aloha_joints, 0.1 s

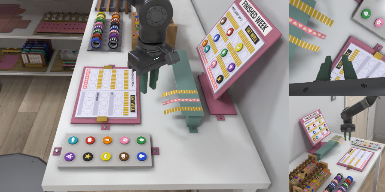R joints 1 49 76 0 54 62, 617 -76 103, 0 0 -100, -89 -45 0, 22. Torso joints 479. Camera 482 -629 564, 17 73 -66, 98 -18 5
[0.021, 0.861, 1.332, 0.004, 0.947, 1.077, 0.20, 0.479]

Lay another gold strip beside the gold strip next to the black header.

[0.019, 0.880, 1.267, 0.004, 0.994, 0.913, 0.20, 0.479]
